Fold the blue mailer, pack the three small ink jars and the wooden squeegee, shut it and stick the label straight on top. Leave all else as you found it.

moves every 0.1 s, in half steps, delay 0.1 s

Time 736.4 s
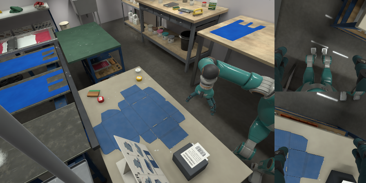C544 R569670388500600499576500435126t500425646i512574647m488574647e596644449 L651674302501600500424500565126t500575645i512426647m488426647e713629264

hold
R500496500 L500496500
R500484502e500488500 L500484500e496500499
R500470502e502474502 L500470500e494492499
R500460500498500502500e504460503 L500460502e496478502
R502450500e504452501 L502452502498500500500e499470506
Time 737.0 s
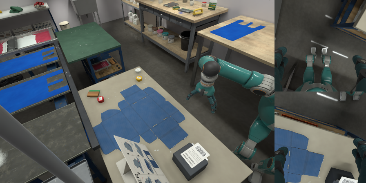C544 R569665388500600499576500435126t500425646i512574647m488574647e596641449 L651669302500600500424500565126t500575645i512426647m488426647e712628264

R502444502e506446499 L502444500e499464508
R500452502e506448501 L500452500e501466506
R500456500e509446505 L500456502500500502500e503462508
R500458500498500500500e511444507 L500460502e505460507
R500462502e513444508 L500460500e505460509
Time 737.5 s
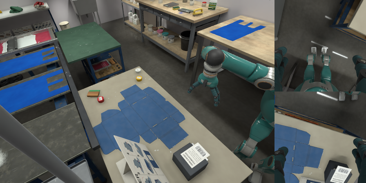C544 R569650388499600498576500435126t500425646i512574647m488574647e599623450 L651654302499600499424500565126t500575645i512426647m488426647e713616266

R500460502e513440506 L500458500e505460511
R502458500e515434506 L500458500498500500500e505458511
R502458500e519428508 L500462500e508460513
R500460500e523420509 L502462502e510458515
R500462500e531406506 L502460500e512456517
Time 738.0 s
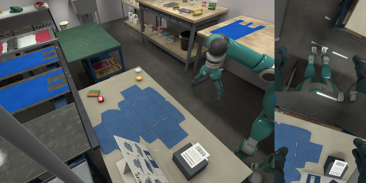C544 R569638389499600498576500435126t500425646i512574647m488574647e604604451 L651643303499600498424501565126t500575645i512426647m488426647e715604270

R500464498e542386501 L500462500e513456521
R500468498e551376490 L498472498502500500500e513462523
R498484496502502500500e548388478 L498486496e513472523
R496502497e529432474 L498504496502500498500
R496508497500500498500 L498510496502500498500
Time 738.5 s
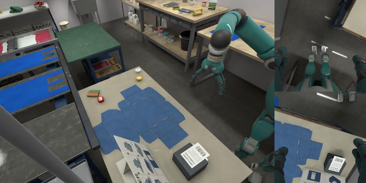C544 R569631388499600499576500435126t500425646i512574647m488574647e614578449 L651636302500600499424500565126t500575645i512426647m488426647e718596275

hold
hold
hold
L502496502
hold
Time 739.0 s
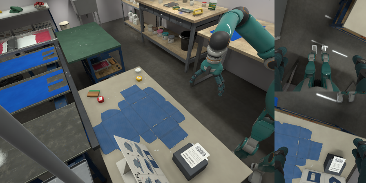C544 R569633388500600499576499435126t500425646i512574647m488574647e615575447 L651637302501600500424500565126t500575645i512426647m488426647e717596275

hold
hold
hold
hold
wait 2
B500497499
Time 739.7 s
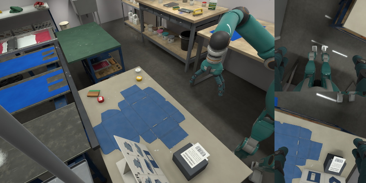C544 R569633388500600499576499435126t500425646i512574647m488574647e615575447 L651637302501600500424500565126t500575645i512426647m488426647e717596275

B500495498
B500492497
B499490497
B499488496
B500486495
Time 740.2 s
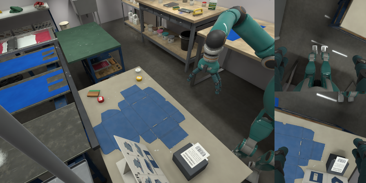C544 R566633392500600499575499434126t500425646i512574647m488574647e613575450 L647637305501600500425500566126t500575645i512426647m488426647e714596277

B500483494
B499481494
B499479493
B499477492
B499475492
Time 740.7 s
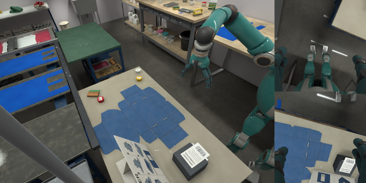C544 R558632404500600499573499432126t500425646i512574647m488574647e606575462 L637637315500600500426500568126t500575645i512426647m488426647e702596286

B499474491
B499472490
B498470490
B498468490
B498467489
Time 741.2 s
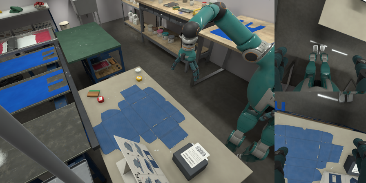C544 R548632419500600499571499430126t500425646i512574647m488574647e599575474 L624637328500600500429500570126t500575645i512426647m488426647e690596295

B499466488
B499465488
B498464488
B498463488
B498462487
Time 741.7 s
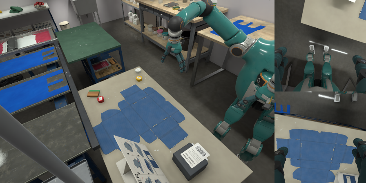C544 R535632443500600499567499426126t500425646i512574647m488574647e588575497 L606637348501600500432500574126t500575645i512426647m488426647e669596313

B498462487
B498461487
B498461487
B498461486
B498461486
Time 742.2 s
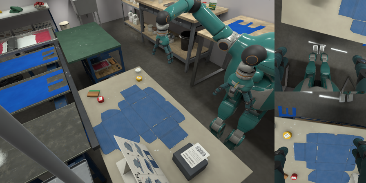C544 R523632468500600499563499423126t500425646i512574647m488574647e578575519 L588637370501600500436500577126t500575645i512426647m488426647e649596331

B498461487
B499461487
B499461487
B498462487
B498463488
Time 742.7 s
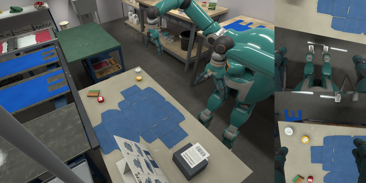C544 R511633493500600499559499420126t500425646i512574647m488574647e569575541 L572637391501600500440500580126t500575645i512426647m488426647e631596350

B498463488
B498464488
B498466488
B499467489
B499468489
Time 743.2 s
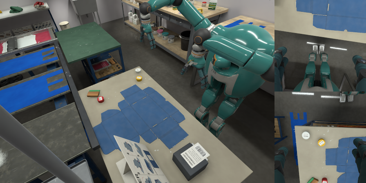C544 R503633515500600499556499417126t500425646i512574647m488574647e564575558 L560637410501600500444501583126t500575645i512426647m488426647e618596365

B499470490
B499471490
B498472491
B498474491
B499477492
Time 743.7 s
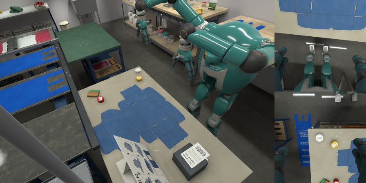C544 R496633536500600499553499415126t500425646i512574647m488574647e558575578 L548637429501600500447501585126t500575645i512426647m488426647e604596383

B500479493
R500500496502500500500 B499481494
R500500498 B499483494
B499485494
B500487495
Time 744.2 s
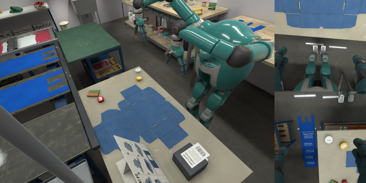C544 R492632549500600500550500414126t500425646i512574647m488574647e555575589 L542637441500600500449501586126t500575645i512426647m488426647e596596393

B500489497
B500491498
B500494498
B500497498
hold
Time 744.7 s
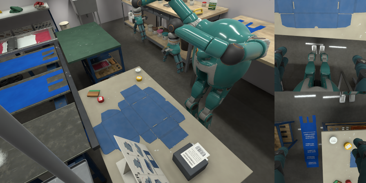C544 R491633554500600500550500413126t500425646i512574647m488574647e554575593 L539637445500600500450501587126t500575645i512426647m488426647e593596397

hold
hold
hold
hold
hold
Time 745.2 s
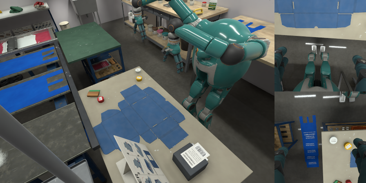C544 R491632553500600500550500413126t500425646i512574647m488574647e554575593 L539637445500600500450500587126t500575645i512426647m488426647e593596397

R500500498496498500500
R497502494492496501500
R495504491486492502500e503504508
R492504487480490502500e505506511
R492502481476486505500e504512518
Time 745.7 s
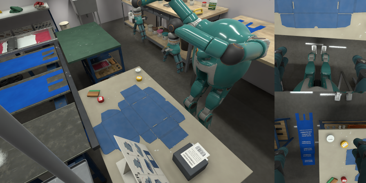C544 R490633551499599490554492416126t500425646i512574647m488574647e555576595 L539637445500600500450500587126t500575645i512426647m488426647e593596397

R489502477471484508500e505516522
R485500474465484508500e505518524
R480498470461482513500e501526526
R475492465458480517500e503530528
R473490461454480520500e499534526
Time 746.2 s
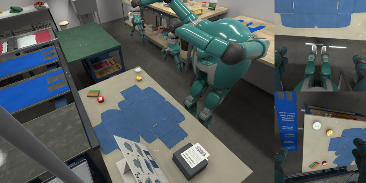C544 R485632542494590456569473433126t500425646i512574647m488574647e555582602 L539637445500600500450500587126t500575645i512426647m488426647e593596397

R467482460451484524500e498540529
R461476461449486531500e498542529
R455476459450490535500e491546521
R447472460450494537500e488550520
R441472463450500538500e482552514
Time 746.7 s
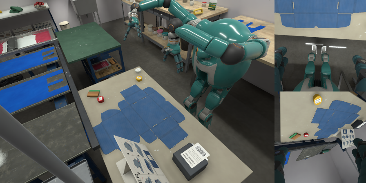C544 R475626531481560422584469456126t500425646i512574647m488574647e554591607 L539637445500600500450500587126t500575645i512426647m488426647e593596397

R433472468455506540500e477552509
R430476471459512539500e472554502
R428484469464518537500e471552496
R426498471472524532500e468552490
R425510467479528527500e463548480 Le500500500
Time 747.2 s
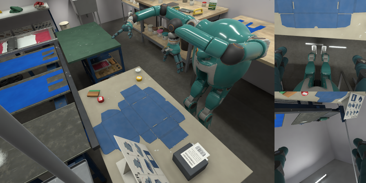C544 R456620521459517410589483457126t500425646i512574647m488574647e548606609 L539637445500600500450500587126t500575645i512426647m488426647e593596397

R427526461487530522500e458544471
R435540452498530516500e457542465
R444558441509528509500e454540457
R455568429519524504500e453530447
R467584417528520497500e452524440
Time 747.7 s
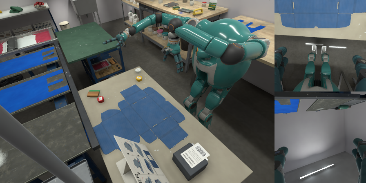C544 R438633504435508424576497435126t500425646i512574647m488574647e533620597 L539637445501600500450501587126t500575645i512426647m488426647e593596397

R480586404535516494500e451516428
R495612378546512484500e442516405
R506590372542506481500e447512396
R510570384533504478500e456510395
R511548394523504475500e465510396
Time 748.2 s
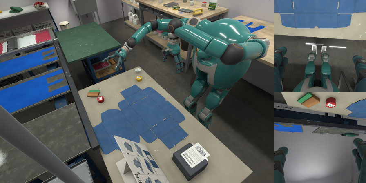C544 R436655477432538437571511430126t500425646i512574647m488574647e522624577 L539637445501600500450501587126t500575645i512426647m488426647e593596397

R512536404513508474500e475512398
R513532412507510473500e484514403
R516524417505512473500e490512406
R521532427505512473500e495514412
R526530432505510475500e502512419
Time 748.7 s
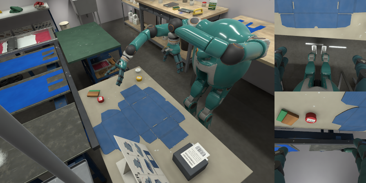C544 R442666450441562448566501425126t500425646i512574647m488574647e516628545 L539637445501600500450501587126t500575645i512426647m488426647e593596397

R531526440507508477500e506508423
R535530445507506477500e509508428
R538530451507504477500e510508436
R539528457507502479500e513506442
R538524463508502483500e514504450
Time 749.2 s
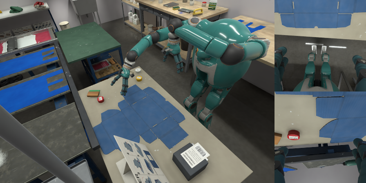C544 R451673437452576455562493422126t500425646i512574647m488574647e518630529 L539637445501600500450500587126t500575645i512426647m488426647e593596397

R536518469508502485500e513502456
R533520476506500485500
R528514480505500489500
R520510485505500491500
R515508490503500494500
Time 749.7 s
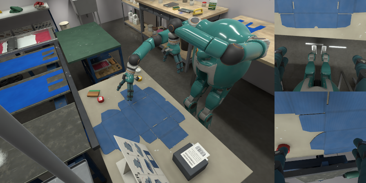C544 R461679430463584462560490421126t500425646i512574647m488574647e521631517 L539637445500600500450500587126t500575645i512426647m488426647e593596397

R507504495
R504500498
hold
R500500500
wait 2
L500502504502500500500
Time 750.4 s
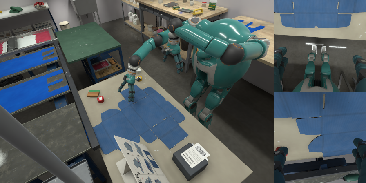C544 R462679429464585462560490420126t500425646i512574647m488574647e522631516 L539637445500600500450500587126t500575645i512426647m488426647e593596397

L500506512508502499500
L501510522518502496500
L502514532526502495500e501516492
L502514544533502494500e501518492
L503510552539502493500e501526490
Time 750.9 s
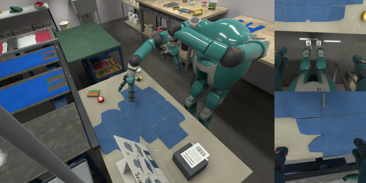C544 R462679429464585462560490420126t500425646i512574647m488574647e522631516 L539640451503599515451489587126t500575645i512426647m488426647e593599396

L502506560547500492500e500536488
L498498567556498493500e502540486
L495488569563494492500e504546483
L488474566569488489500e504552481
L477460557573482489500e506556481
